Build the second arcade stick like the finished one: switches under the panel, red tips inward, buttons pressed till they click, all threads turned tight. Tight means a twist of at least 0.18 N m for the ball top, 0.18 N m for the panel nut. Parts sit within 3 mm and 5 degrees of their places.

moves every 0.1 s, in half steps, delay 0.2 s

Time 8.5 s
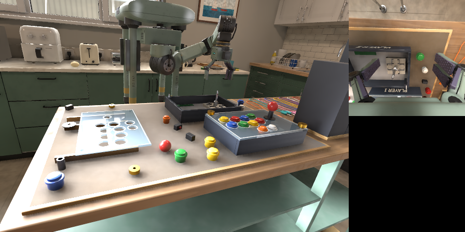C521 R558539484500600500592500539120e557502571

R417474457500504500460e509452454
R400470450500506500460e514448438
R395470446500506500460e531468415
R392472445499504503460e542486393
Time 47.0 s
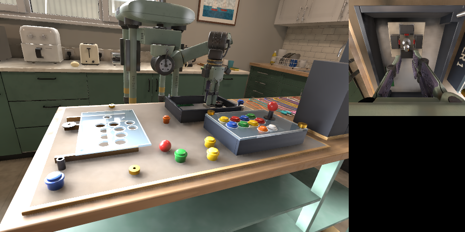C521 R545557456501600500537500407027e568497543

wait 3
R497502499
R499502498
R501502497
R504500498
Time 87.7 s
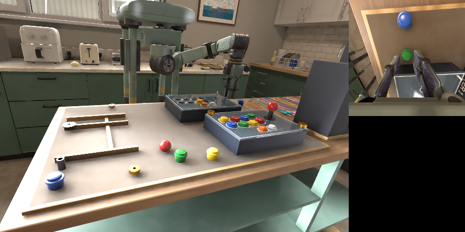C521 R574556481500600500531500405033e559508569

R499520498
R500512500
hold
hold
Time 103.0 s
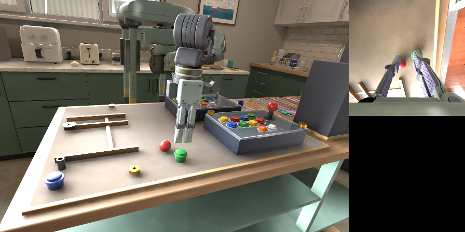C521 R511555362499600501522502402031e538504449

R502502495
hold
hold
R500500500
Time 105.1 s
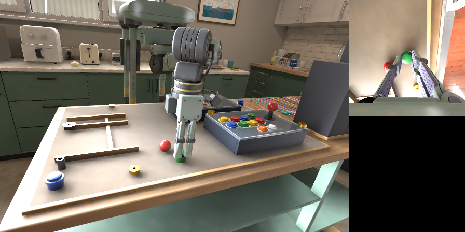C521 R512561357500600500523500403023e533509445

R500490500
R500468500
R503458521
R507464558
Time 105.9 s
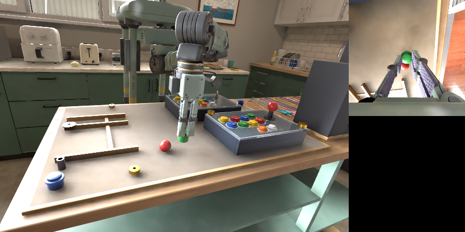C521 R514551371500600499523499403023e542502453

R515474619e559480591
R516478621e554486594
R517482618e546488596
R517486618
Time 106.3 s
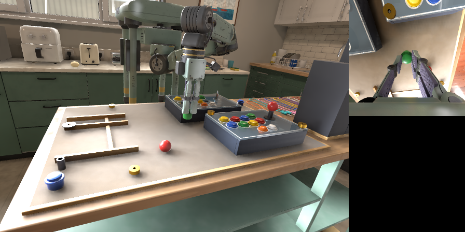C521 R517545397501600499523499403023e558495474

R517488623
R517492623
R516496612
R512498589e515512578
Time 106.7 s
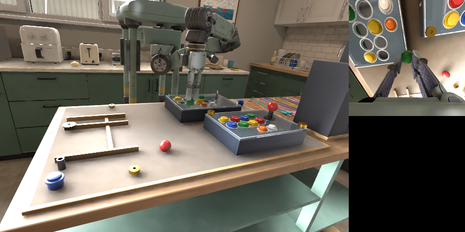C521 R521542423501600499523499403023e567493497

R508498560
R503500526
R501500506
hold
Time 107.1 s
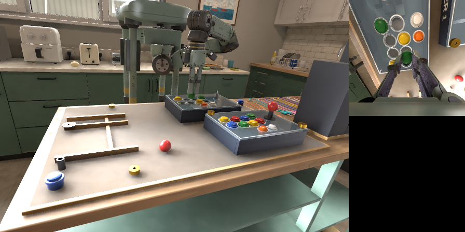C521 R523542440500600500523500403023e570495515

hold
R502516499
R504530498
R502534499
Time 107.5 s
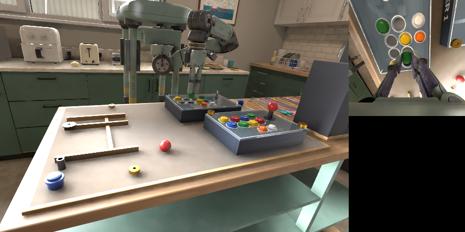C521 R523542440500600500523500403023e570495516

R500528500
R500526500
R500526500
R500530500
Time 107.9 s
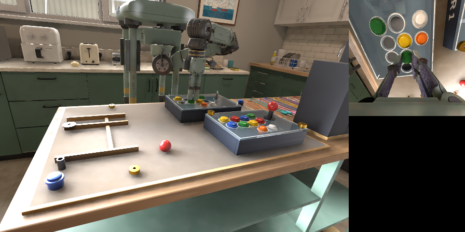C521 R524549440500600500523500403023e571497516

R500532500
R502530499
R502528499
R502514499
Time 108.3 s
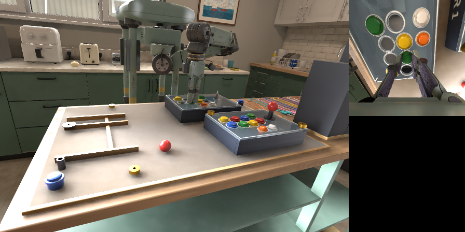C521 R524552440500600500523499403023e572498516

R502502499
R502498499
hold
R500498500
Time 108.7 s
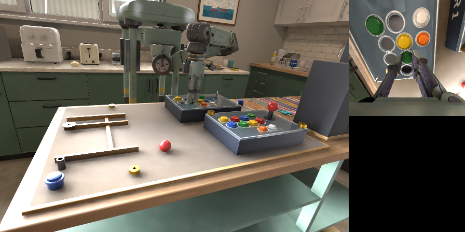C521 R524552440500600500523500403023e572498516

hold
R500498500500502500510
R500498500500502500508e503508496
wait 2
R500496500
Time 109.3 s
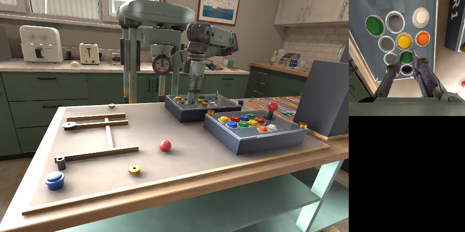C521 R524551440500600500522500403029e572499516

R500480500
R505466504
R534468525
R569476547
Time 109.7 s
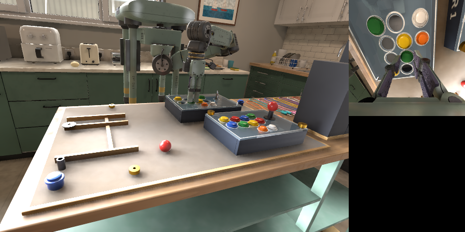C521 R524549440500600500522500402031e572498516

R591478562
R599478569
R603480571e480504605
R603486571e473500597
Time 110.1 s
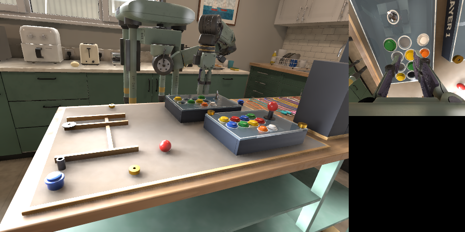C521 R537543449500600500522500403031e572500530

R603498571e468496591
R602514570e467502582
R600530566e470510571
R600544566e470508562
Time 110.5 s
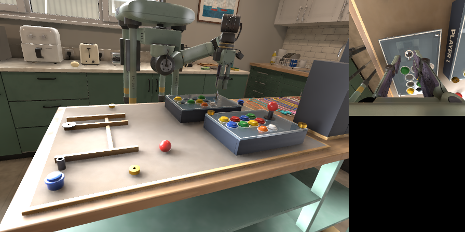C521 R559540465500600500522500402031e566501552

R598550567e476518552
R596548566
R580540554
R561532542
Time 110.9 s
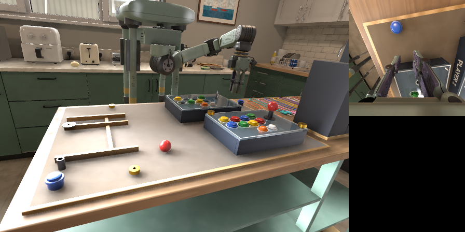C521 R581549480499600500522500403031e560504566

R533518523
hold
hold
hold
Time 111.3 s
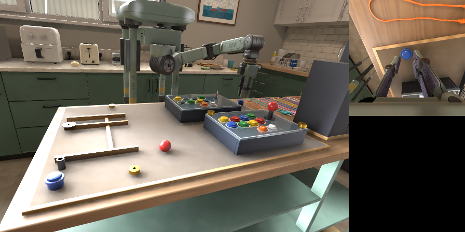C521 R594555489499600500522500403031e559510571

hold
hold
R501500497
hold
hold
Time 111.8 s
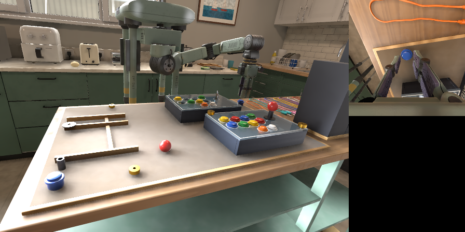C521 R594555489500600500522500402031e559510571

hold
R496514502500500500503
R496526505
R499528503
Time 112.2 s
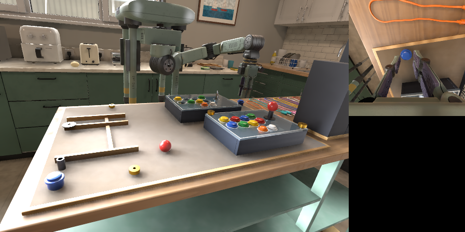C521 R594556489500600500522500402031e559510571

R500520500
R499512498
hold
hold
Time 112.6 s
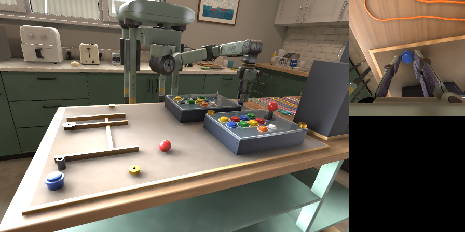C521 R594561489500600500522500402034e559512572

hold
R500500500500500500479
hold
hold
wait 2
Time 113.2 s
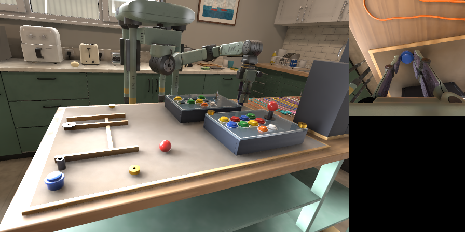C521 R594561489500600500522500402030e559512572

hold
hold
hold
R500488500
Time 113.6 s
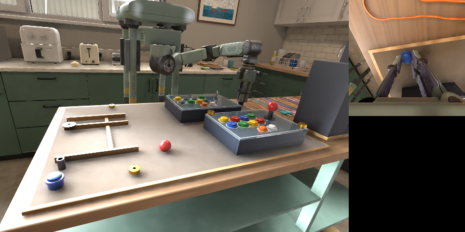C521 R594561489500600500522500402023e559512572

R500468500
R485456493500498500500
R454456475
R429456461500496500500
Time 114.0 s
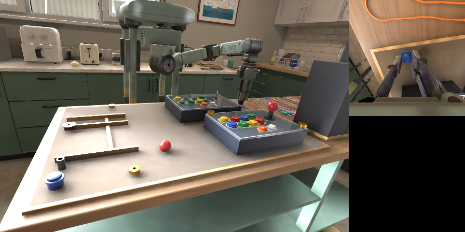C521 R594558489500600500522500403023e559511571

R416454455
R410450451499496503500
R409450450499496503500
R409450450501494502500e506456458
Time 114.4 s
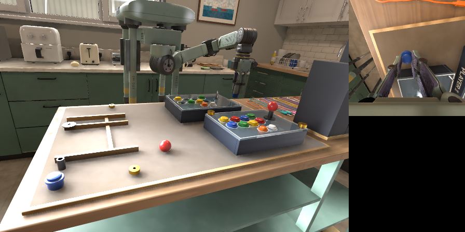C521 R580548482501600500524500403023e559503568

R409452450e516472450
R408462448499496503500e526490443
R408482448499494503500e524488439
R404504445e531500428
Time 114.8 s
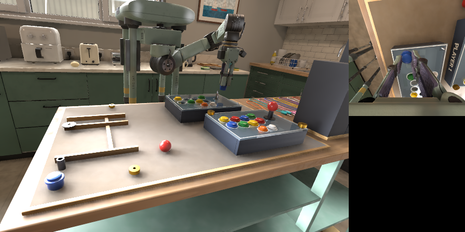C521 R560537471501600500528500404023e560494559

R402526446500496500500e528500423
R415534453498496501500e515492432
R431530460499496503500e517504436
R454520475e521522447
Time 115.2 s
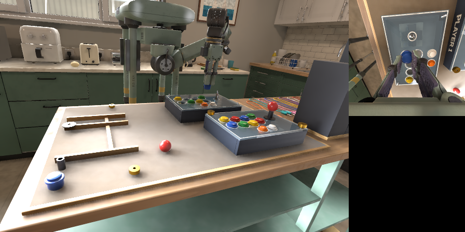C521 R540537459501600500531500405023e566493544

R480510488e513518474
Re504508495
hold
hold
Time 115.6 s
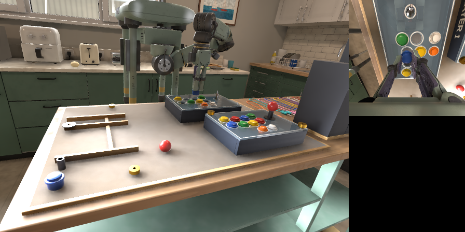C521 R529542453500600500533500405023e569495533

R502516499499500498500
R503530501
R501532502
R500528500
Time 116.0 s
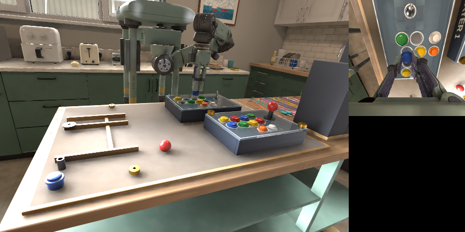C521 R529543453500600500533500406023e570495533

R500528500
R500528500
R500530500
R500530500
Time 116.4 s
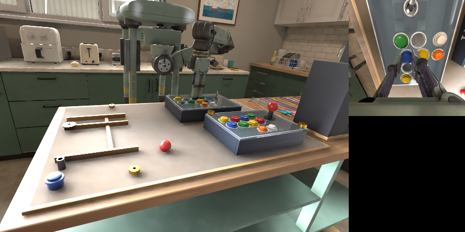C521 R529551453500600500533500405023e571498533

R500532500
R500530500
R500516500
R500502500
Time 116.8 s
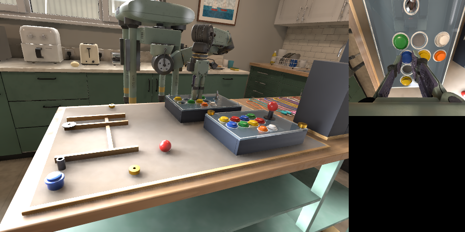C521 R529551453501600499533499405023e571498533

R500498500
hold
hold
R500498500500500500510
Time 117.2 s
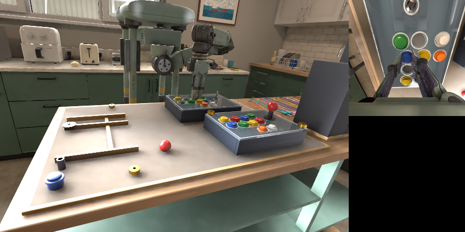C521 R529551453500600499533499405023e570498534

R500498500500500500508
hold
hold
R500490500
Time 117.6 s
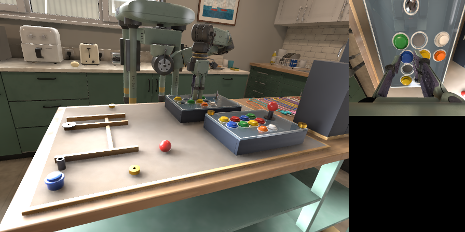C521 R529551453500600499533499405031e570498534

R500472500e498494496
R523468496500494500500e496496502
R562482489501484502500e499504514
R594494480501476502500e500508516
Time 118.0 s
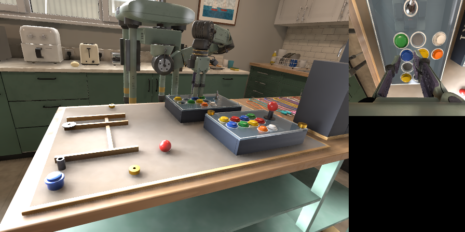C521 R529547453501600499533499406031e570497534

R610498476500472500500e501508511
R621500475499470498500e502508504
R624504476499470498500e504508495
R624504476501470497500
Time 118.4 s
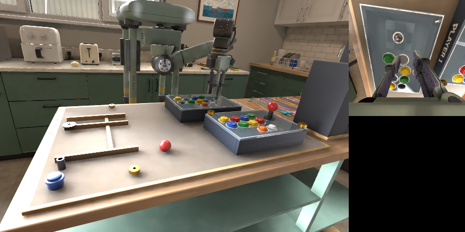C521 R551546449499600500550500413031e570498536

R621502475501470497500
R618504474499472498500
R619510476499470498500
R621516475499470498500
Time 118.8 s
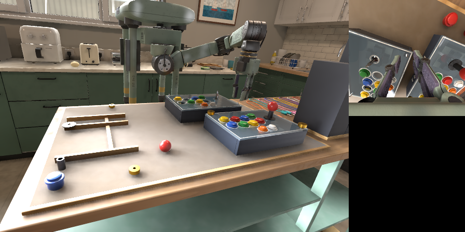C521 R577546444499600500568501427031e571499533

R620522473499470498500
R603530476498474496500
R579540482500480496500
R551534488501488497500
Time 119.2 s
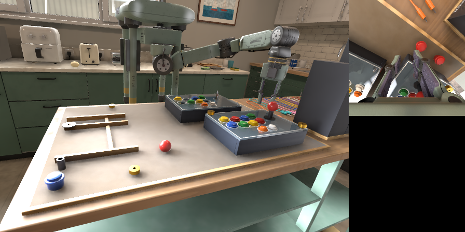C521 R603550439499600500583501444031e573502524

R522518495
hold
hold
R499498498499500498500
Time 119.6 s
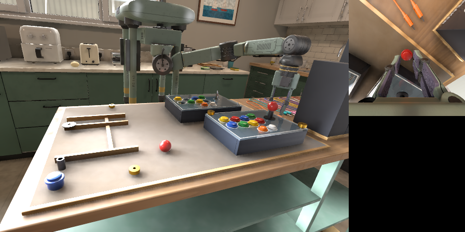C521 R612555437499600500587501450031e574506517

R499506498499500498503
R498520496
R498528496
R499526498
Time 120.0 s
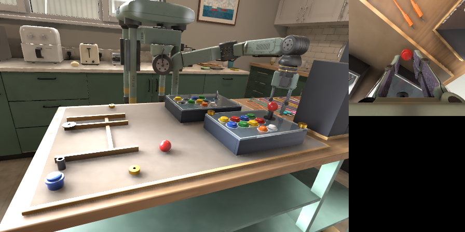C521 R612556437501600500587499450034e574506518

R500518500
hold
hold
hold
